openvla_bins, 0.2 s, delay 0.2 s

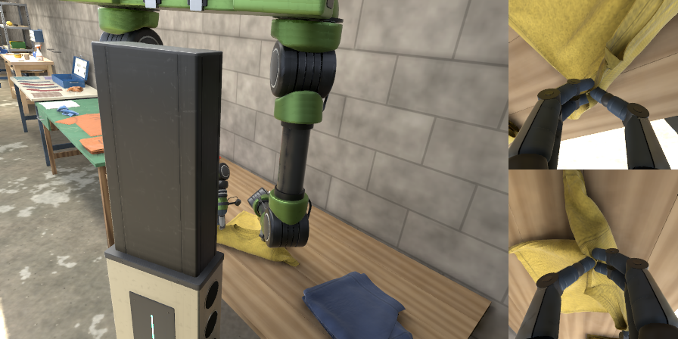R 64 280 1315, -3 87 49, -65 36 -67, 0, tips 0 -6 141, 12 6 144, -12 7 144. L -139 242 1374, -3 87 50, 20 49 -85, 0, tips 0 4 141, 12 -7 144, -12 -7 145. Base. Camera 850, 7 -92 -39

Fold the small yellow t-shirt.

128 128 128 128 128 128 0 128 128 128 128 128 128 128 128 128 128 128 128 128 128 128 0 128 128 128 128 128 128 128 128 128 128 128 128
